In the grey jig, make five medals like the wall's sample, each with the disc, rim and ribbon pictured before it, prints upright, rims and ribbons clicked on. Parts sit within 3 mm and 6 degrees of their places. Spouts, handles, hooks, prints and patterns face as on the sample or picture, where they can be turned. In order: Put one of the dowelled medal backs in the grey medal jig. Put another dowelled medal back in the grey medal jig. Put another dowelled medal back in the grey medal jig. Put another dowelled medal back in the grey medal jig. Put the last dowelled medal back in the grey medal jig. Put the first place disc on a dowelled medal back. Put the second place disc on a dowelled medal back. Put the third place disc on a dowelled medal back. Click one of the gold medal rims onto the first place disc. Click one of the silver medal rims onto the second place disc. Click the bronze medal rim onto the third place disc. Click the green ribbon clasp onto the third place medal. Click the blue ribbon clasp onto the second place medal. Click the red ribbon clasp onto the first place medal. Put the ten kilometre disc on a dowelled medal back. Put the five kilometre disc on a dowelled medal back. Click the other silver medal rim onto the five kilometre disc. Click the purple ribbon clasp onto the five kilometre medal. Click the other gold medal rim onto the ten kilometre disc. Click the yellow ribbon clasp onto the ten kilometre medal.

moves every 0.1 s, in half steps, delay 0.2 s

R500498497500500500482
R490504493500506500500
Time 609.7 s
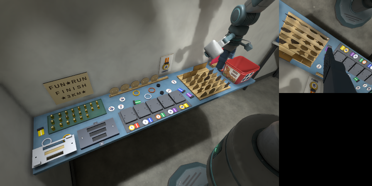C547 R604622405500600500426500433090e606485344

R473512485500516503500
R444528473499532506500
R416542463502550509500
R396554456500566510500
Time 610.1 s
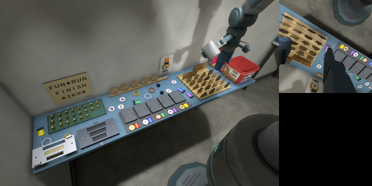C547 R600624404499600500421499439072e605485345

R393556456500574510500
R396554463500576510500
R401550470503578510500
R406548479504578512500
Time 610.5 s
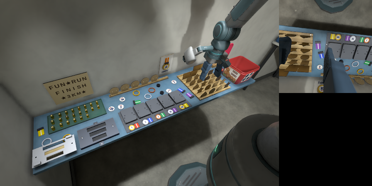C547 R580636396494600501402494481072e596488348

R409548487506580511500
R410546498506580511500
R408542505507580512500
R410540514509580516500
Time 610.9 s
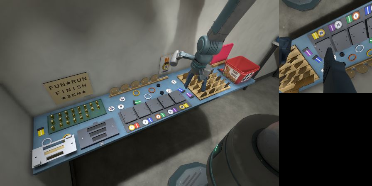C547 R561646392490599509407488535072e584494352

R406540519513580517500
R402540527513580520500
R396536532514578525500
R392534537515578529500
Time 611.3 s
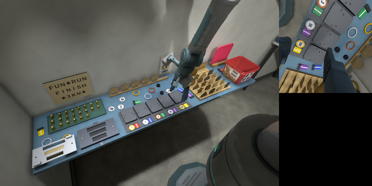C547 R543655395488597521442476578072e570502355

R388534538517578532500
R384534539518576537500
R379532540519574541500
R375528538518574547500
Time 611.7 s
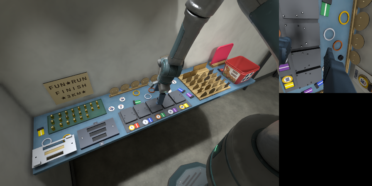C547 R521663402486591538497461592072e554513355

R370526534517574552500
R365524528517570558500
R363522522517568562500
R374522516515562562500
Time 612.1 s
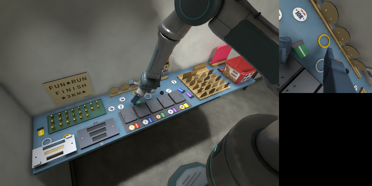C547 R496670409482581557555461573072e538528351

R388522508514552557500
R420520504508536544500
R454516500505518526500
R484508502503506513500
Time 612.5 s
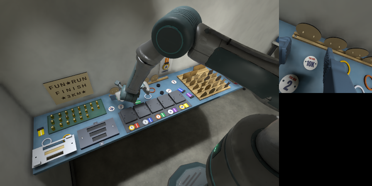C547 R471675412479567572591486539072e524546343

hold
hold
hold
hold
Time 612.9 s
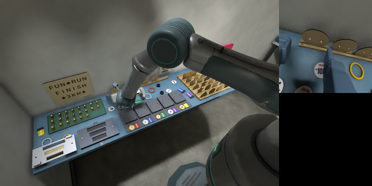C547 R467677412478564574594493534072e521552342

hold
R503496500
R503494500
hold
R503494500
hold
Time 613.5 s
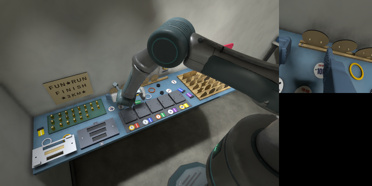C547 R467677412477564574594493535072e522552342

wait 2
R507496500
R508496501
R506500511
R497506520502500499500
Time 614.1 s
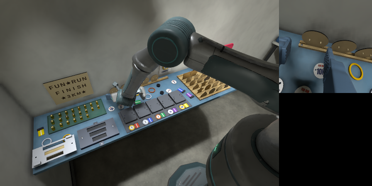C547 R468677412477564574594493535072e522552342

R493510523
R492506519
R499502511
hold
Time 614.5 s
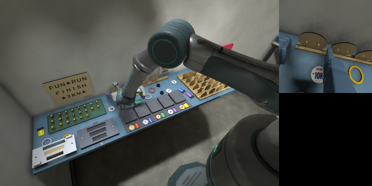C547 R467678415478564574593492535072e522554343

hold
R502496499
hold
R502496499500500500482
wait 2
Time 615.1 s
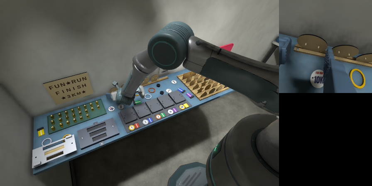C547 R466679416478563574593492535072e522555344

R503498500
hold
hold
hold
hold
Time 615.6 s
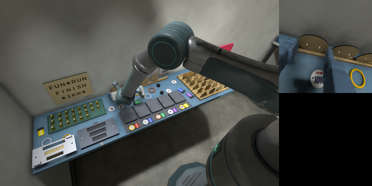C547 R466679416478563574593492535059e522555344

hold
R503484500
R503472500
R503462500
R503466498
R504464492503490490500
R507462480505478476500
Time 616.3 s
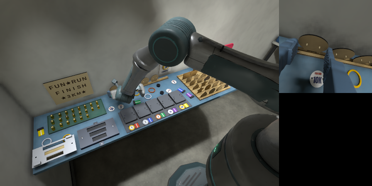C547 R466675417478564574593492535059e523552343

R514458462510456454500
R517460447514438436500
R520474437518426425500
R519488433519422423500
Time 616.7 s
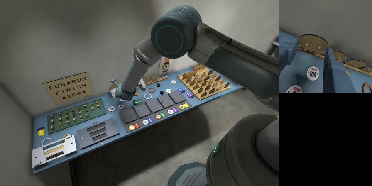C547 R467667413477564573584476548059e524543341

R519500433522418423500
R517500434523416425500
R517500434522416427500
R517498434522416427500
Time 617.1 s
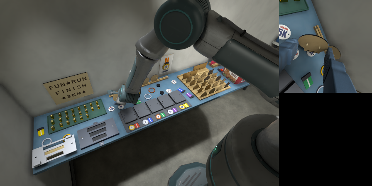C547 R471664400474568569525436573059e524535336

R517498434524414429500
R516498435525412431500
R514500436526412432500
R511506436529410435500
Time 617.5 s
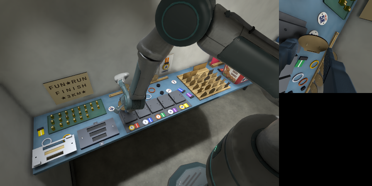C547 R475665384469571563441434546059e524529330

R511518436528410438500
R511530439528412441500
R508538448524426452500
R505540461518444464500
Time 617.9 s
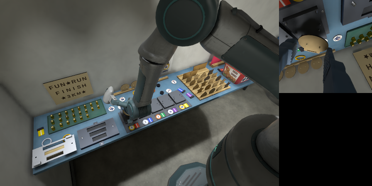C547 R477667373465574558408462493059e523527326

R505534476510468480500
R503522490
R502510499500498500500
R503502500500500500500
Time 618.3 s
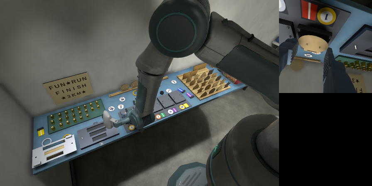C547 R478675365462576553413491452059e520533324

hold
hold
hold
R502498503497500500500
R504498505
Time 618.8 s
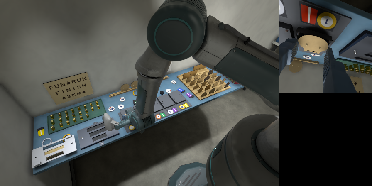C547 R478676364462576553413491451059e519534324

R504502505497500500500
R503506500
R502508499
R502506499
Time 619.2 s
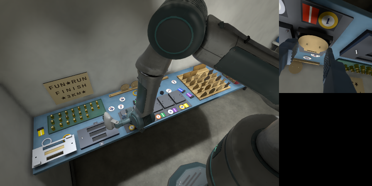C547 R478677365463577552413491451059e519534325

hold
hold
hold
hold
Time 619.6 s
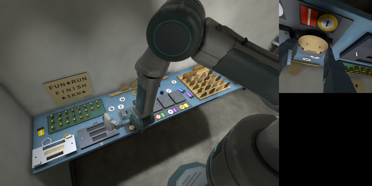C547 R478678365463577552413491451059e519535325

R503498500500500500512
hold
hold
hold
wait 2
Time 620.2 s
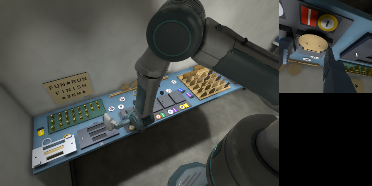C547 R478678365463577552413491451071e519535325

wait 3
R500490500
R497484500498502501500
R500474507496510508500
R505466516491524514500
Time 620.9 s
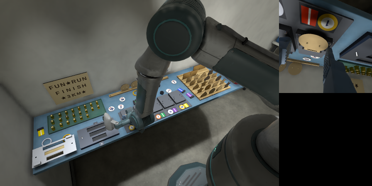C547 R477677365463577552413491451071e519534325

R511454534483546528500
R514444547478566540500
R515442559475578549500
R516448563474582555500
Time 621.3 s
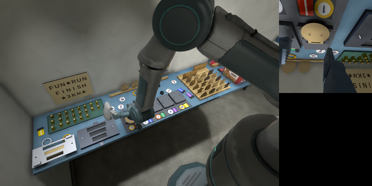C547 R478671370464577553407475473071e522530326

R514466565474584558500
R514482565475584559500
R513494563476584561500
R513498563477584563500
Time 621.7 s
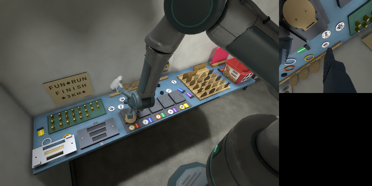C547 R481662382468575558425442532071e527523331

R511498564477582563500
R511496564479580564500
R510496566481580565500
R511502564483580566500
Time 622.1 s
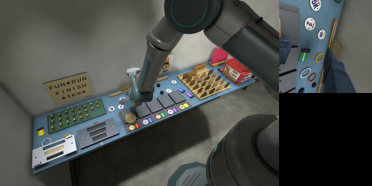C547 R483662396471572563486431571071e529526337

R509514564482578569500
R509524564484576571500
R507534562485572569500
R507538558488568567500
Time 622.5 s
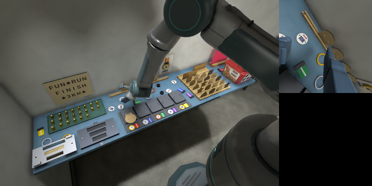C547 R484664409475568569555452568071e530531343

R504538545490552553500
R505536529494534535500
R504528515496516518500
R502520503500506507500
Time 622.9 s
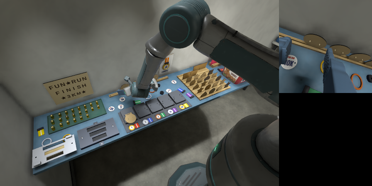C547 R485673420478564573593490537071e530544350

R502508499
hold
hold
hold
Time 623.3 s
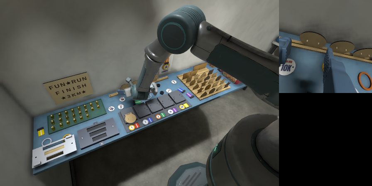C547 R485676421478564574594493534071e529547351

R498504507
R493510513500498500500
R493512518
R494506515
R497502510
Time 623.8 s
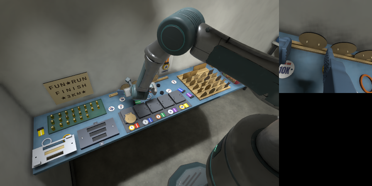C547 R484678423478564574593493535071e529550352

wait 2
R502496499
hold
R502496499500500500482
hold
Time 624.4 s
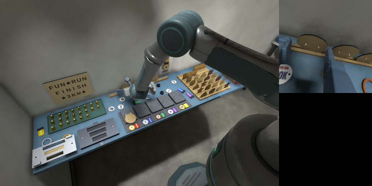C547 R483679424477564574593493535071e529551353

hold
R502498499
hold
hold
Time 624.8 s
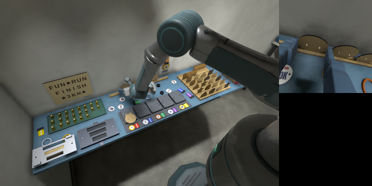C547 R483679424477564574593493535060e529551353

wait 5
R502500499
hold
hold
R502486499
R502474499
R502464499
R503462498499498498500
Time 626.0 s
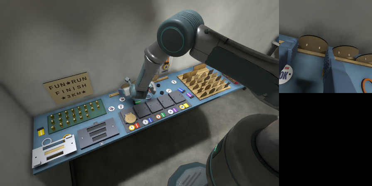C547 R483678424477564574593493535060e529551352

R504464492501492492500
R506464485504480479500
R511460469510462460500
R516454455513446445500
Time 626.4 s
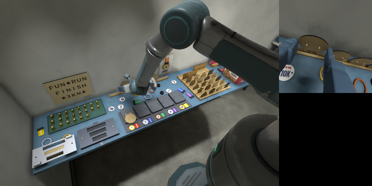C547 R483671423477564573592489539060e531544351

R519464445517434434500
R520482444518430431500
R520496444519428430500
R519498443521426431500
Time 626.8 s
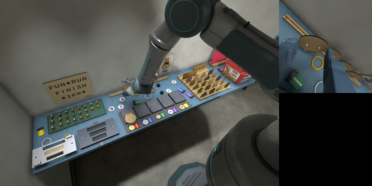C547 R486664414475567570558453566060e532534348

R518498441522424433500
R518498441520424434500
R519498443520422434500
R519496443521422436500
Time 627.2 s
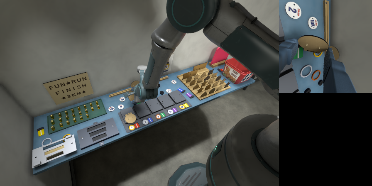C547 R490664402472569567491429570060e532529344

R518498441523420437500
R516500442524420439500
R515504443523420442500
R515512443525420443500
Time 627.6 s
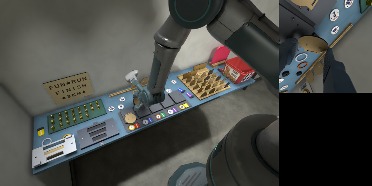C547 R493664391468572562429439535060e532525340

R516522445526420445500
R515532448524424449500
R513538457520438460500
R508536468514454472500
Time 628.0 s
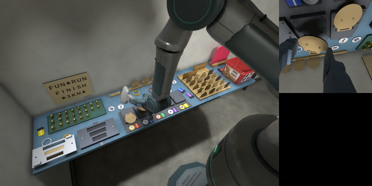C547 R496667379465575556406472479060e530524337

R507530482508474484500
R502520493
R502510499
hold
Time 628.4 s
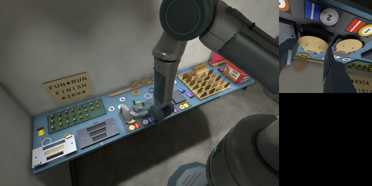C547 R497674374463576553413491451060e527530337

hold
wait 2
R500502500
R500506500
R500510500
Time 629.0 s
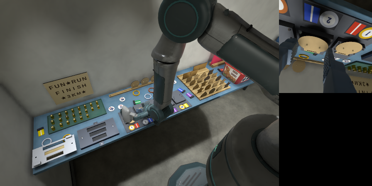C547 R497675374463576553413491451060e526531337

R502510499
R502508499
R502504499
hold
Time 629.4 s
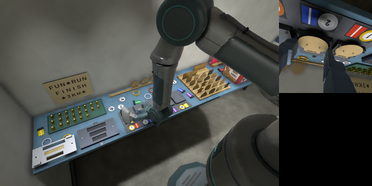C547 R497678374463576553413491451060e525534338

R503500500
hold
hold
R503498500
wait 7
R502498499500500500512
hold
hold
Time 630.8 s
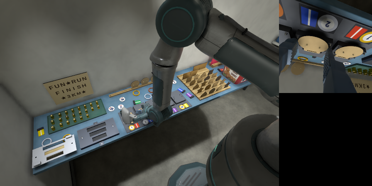C547 R497678374463576553413491451060e525534338

hold
hold
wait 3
R503496500
R500490500
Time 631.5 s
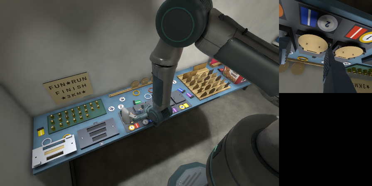C547 R497678374463576553413492451072e525534338

R498482501498502501500
R500474507496512508500
R506466518491526517500
R510454536483548531500
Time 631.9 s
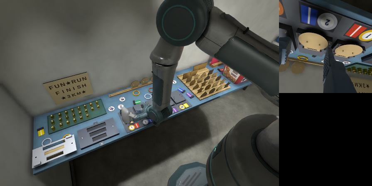C547 R497677374463576553413491452072e526533337

R511442550477566543500
R511442557475578552500
R512448561473582556500
R511468564474584558500
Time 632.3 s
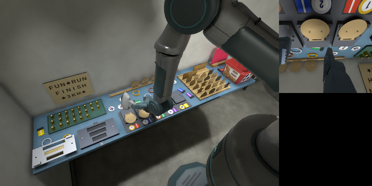C547 R498669380465575555406470482072e530526339

R510482566475584559500
R510496563476582561500
R510496563477582563500
R510498563479582564500
